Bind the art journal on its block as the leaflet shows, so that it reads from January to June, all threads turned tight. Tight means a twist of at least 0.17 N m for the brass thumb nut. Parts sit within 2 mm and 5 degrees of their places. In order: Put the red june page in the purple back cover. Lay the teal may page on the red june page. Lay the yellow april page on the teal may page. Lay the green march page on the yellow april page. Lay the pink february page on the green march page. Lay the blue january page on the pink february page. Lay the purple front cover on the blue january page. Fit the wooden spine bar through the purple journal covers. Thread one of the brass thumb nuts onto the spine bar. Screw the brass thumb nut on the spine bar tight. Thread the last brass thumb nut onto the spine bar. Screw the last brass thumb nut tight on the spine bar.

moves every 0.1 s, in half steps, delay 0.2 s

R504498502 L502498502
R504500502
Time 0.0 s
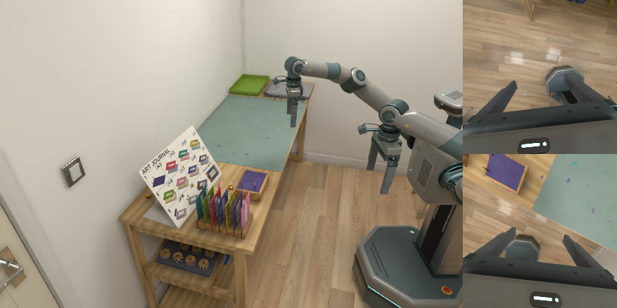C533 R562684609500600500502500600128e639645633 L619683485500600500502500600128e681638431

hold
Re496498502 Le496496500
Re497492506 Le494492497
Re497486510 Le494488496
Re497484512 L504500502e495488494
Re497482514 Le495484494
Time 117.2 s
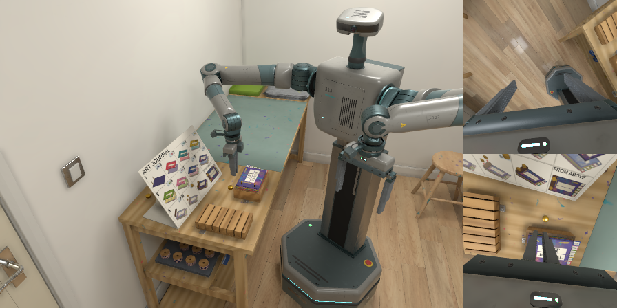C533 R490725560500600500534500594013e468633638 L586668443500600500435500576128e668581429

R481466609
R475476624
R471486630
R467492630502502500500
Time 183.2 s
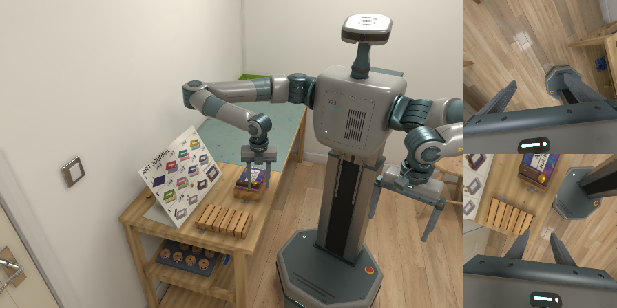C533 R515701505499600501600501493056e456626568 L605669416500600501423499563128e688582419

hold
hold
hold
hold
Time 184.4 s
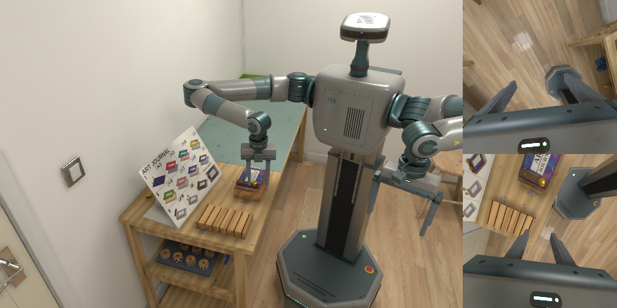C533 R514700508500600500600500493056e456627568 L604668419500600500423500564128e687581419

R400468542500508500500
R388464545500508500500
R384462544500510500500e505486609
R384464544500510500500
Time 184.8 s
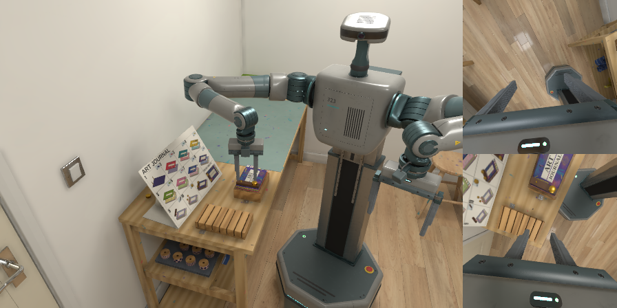C533 R501696513500600500599500489056e455626581 L604668419500600500423500564128e687581419

R384464544500510502500
R384464544500508502500
R384464546500508502500
R384464544500508502500
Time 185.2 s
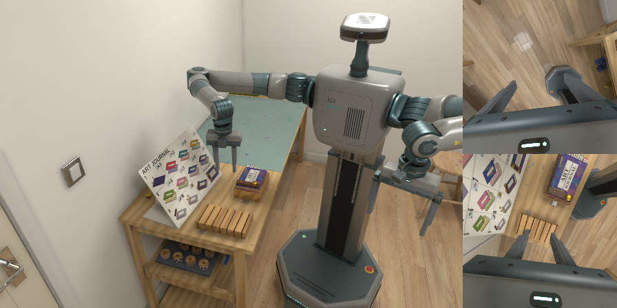C533 R481690520500600500599500484056e456624600 L604668419500600500423500564128e687582419

R384464544500510502500
R384464544500510502500e511494537
R384464544500510502500e509492531
R384466544502508502500e508490525
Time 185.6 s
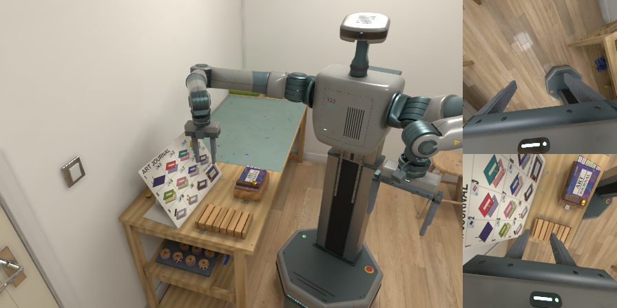C533 R460684528500600500598500479056e458624612 L604668419500600500423500564128e687582419

R382470546502510502500
R382476544502510502500
R382480544500510502500
R382486544500508502500
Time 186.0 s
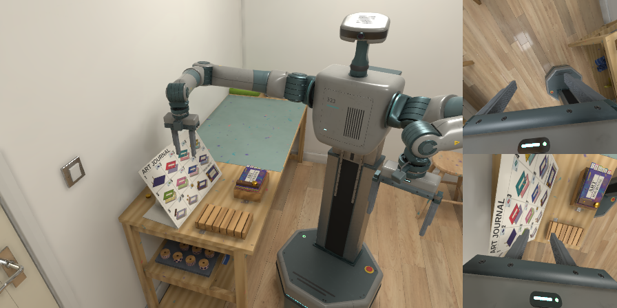C533 R440679536500600500596500473056e460623617 L604668419500600500423500564128e687582419

R380492546500508502500
R380494546
R380498544502506502500
R380502542e490488457
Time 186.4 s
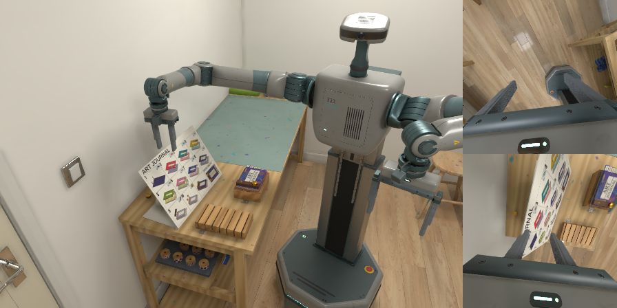C533 R419677543501600500595499468056e460623617 L604668419500600500423500564128e687582419

R382512542e488492449
R394534537500500504500
R411564532
R440594521
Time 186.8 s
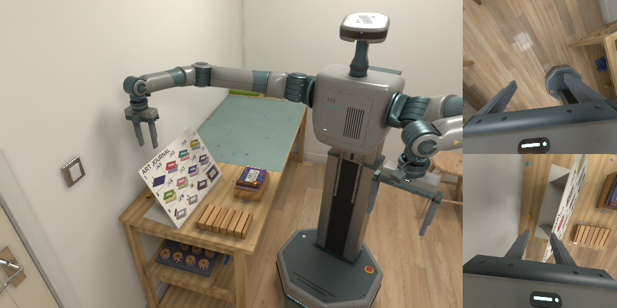C533 R398678551501600500594499466056e458622611 L604668419500600500423500564128e687581419

R467614511
R488624503
R498628500
R502628500
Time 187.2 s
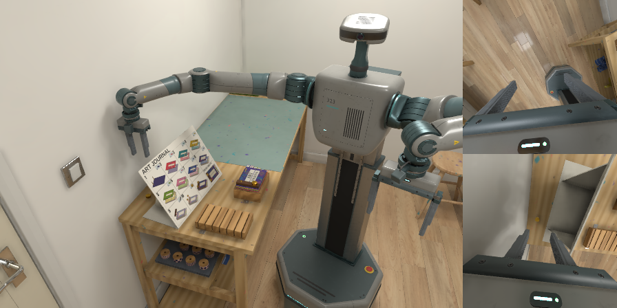C533 R388694555501600500594499467056e457627606 L604668419500600500423500564128e687582419

R502628500
R502628500
R502624500
R502610500
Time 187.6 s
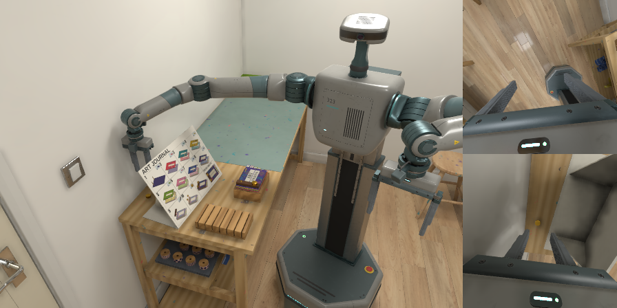C533 R388717555500600500594500467056e456635604 L604668419500600500423500564128e687582419

R502588500
R502558500
R502534498
R502514500
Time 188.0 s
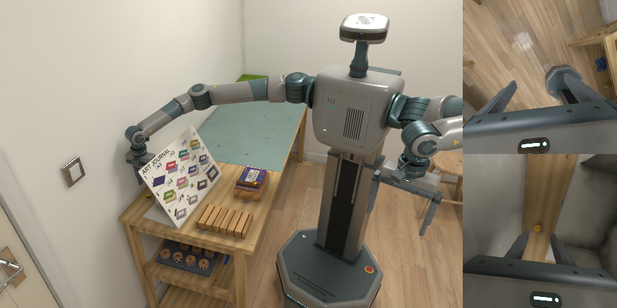C533 R387736555500600500594500467056e456644600 L604668419500600500423500564128e687582419

hold
hold
hold
hold
hold
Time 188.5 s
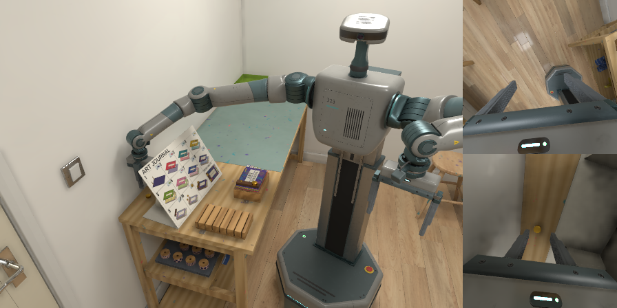C533 R387739554500600500594500467056e456646599 L604668419500600500423500564128e687582419

R504496500e499492490
R506494501e499496494
Re499498494
R504496500
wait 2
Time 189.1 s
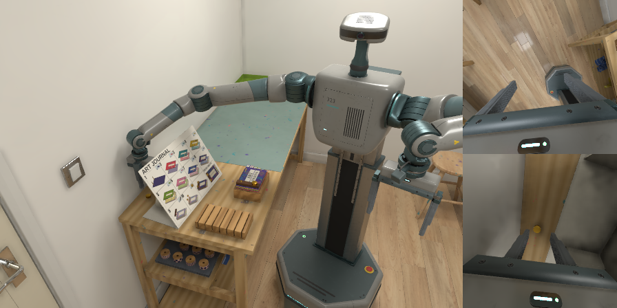C533 R388739554500600500594500467056e456645599 L604668419500600500423500564128e687581419

R502534502
R502566504
R504576504
R502558502
R502530500
